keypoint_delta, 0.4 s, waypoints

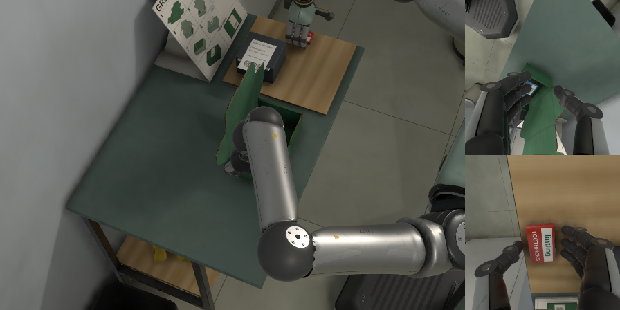R 137 1545 1338, 0 100 0, -37 0 -93, 62, tips 0 -41 145, 23 39 146, 0 39 146, -23 39 146. L -24 1355 750, -2 98 20, -99 0 -11, 36, tips 0 28 145, 23 -26 146, 0 -26 146, -23 -26 146. Base. Camera 2371, -4 86 51, 100 5 0

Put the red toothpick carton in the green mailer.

R500502500496500490505500510t500507500i500493500m500493500r500493500 L500500500495501499504501500t500500500i500500500m500500500r500500500 B500500500
